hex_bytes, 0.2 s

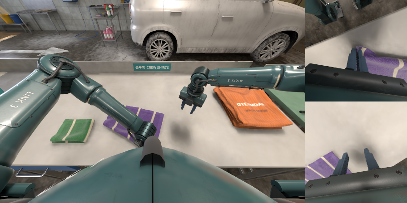R 186 450 351, 0 100 0, 83 0 -56, 42. L -23 546 163, 0 100 0, -82 0 57, 4. Base. Head 0 48. Camera 1393, 0 74 67, 100 0 0

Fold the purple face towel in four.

7CA65E87F8048107039E3800800800800800800FFF800800800800800
